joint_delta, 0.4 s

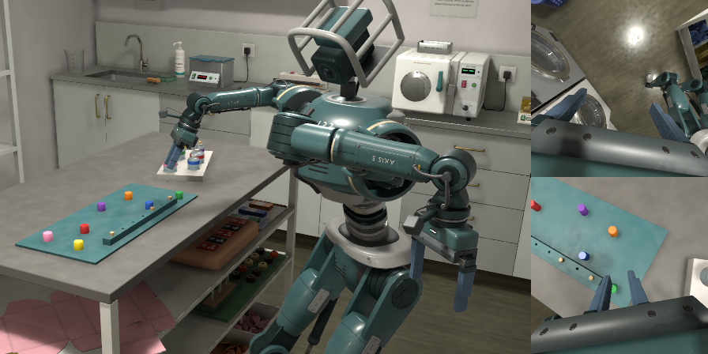R joints 91 110 -92 120 -98 64 15, 352 -500 116, 44 -3 -90, -6 -100 0, 28. L joints 109 13 79 112 70 88 53, 164 571 203, 0 0 -100, 0 -100 0, 110. Torso joints 385. Base. Camera 817 1320 706, -38 -87 -32, -92 39 4

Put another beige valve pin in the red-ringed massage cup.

R472437475544478454492500 L501500498499499501500500 T499 B500500500
